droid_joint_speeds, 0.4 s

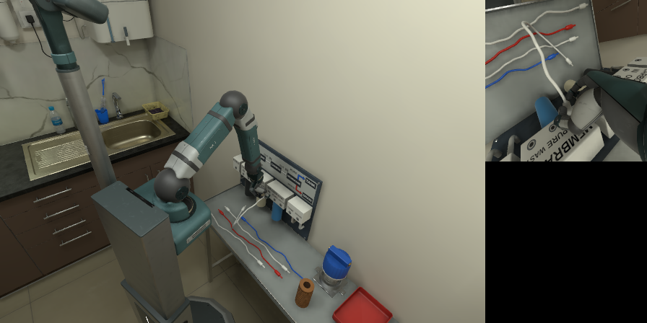R joints 6 49 116 -6 -100, 532 -89 978, 30 -63 -71, 17 77 -61, 9, tips 19 30 106, 18 62 108, 6 45 62. Torso joints 859. Base. Camera -344 -572 1933, 65 47 -59, 60 -80 3

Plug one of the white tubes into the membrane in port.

[-0.03, -0.03, 0.12, -0.10, 0.01, 0.99, -0.003, 0.012, 0.001, 0.000, -0.015, 0.000, 0.000, -0.003, 0.030, 0.000, 0.000, 0.000, 0.000]
